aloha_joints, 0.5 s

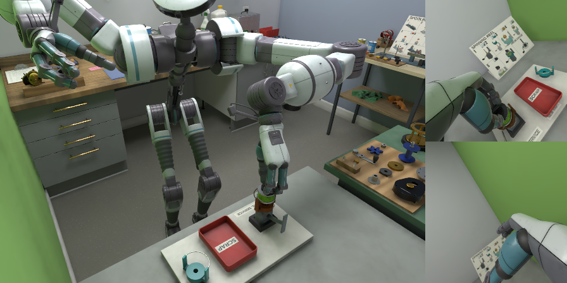R joints 56 140 -25 135 -54 -13 -109, 595 -348 518, 57 73 -38, 82 -54 19, 119, tips 21 -14 152, 30 130 154, 6 130 155. L joints 124 41 -91 116 58 -77 74, 725 47 174, -1 -2 -100, -100 9 1, 23, tips 21 -36 153, 34 -79 154, 8 -79 154. Torso joints 379. Base. Camera 1271 -335 735, -78 31 -54, 37 93 0
[2.168, 0.717, -1.594, 2.026, 1.011, -1.345, 1.294, 0.19, 0.021, -0.036, 0.153, 0.034, -0.079, 0.154, 0.008, -0.079, 0.154, 0.970, 2.449, -0.435, 2.355, -0.950, -0.223, -1.899, 1.00, 0.021, -0.014, 0.152, 0.030, 0.130, 0.154, 0.006, 0.130, 0.155, 0.379, 0.000, 0.000, 0.000]

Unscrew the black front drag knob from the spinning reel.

[2.163, 0.547, -1.591, 1.955, 1.011, -1.803, 1.910, 0.21, 0.021, -0.035, 0.153, 0.034, -0.080, 0.154, 0.008, -0.080, 0.154, 0.972, 2.450, -0.435, 2.355, -0.950, -0.222, -1.899, 1.00, 0.021, -0.014, 0.152, 0.030, 0.130, 0.154, 0.006, 0.130, 0.155, 0.378, 0.000, 0.000, 0.000]
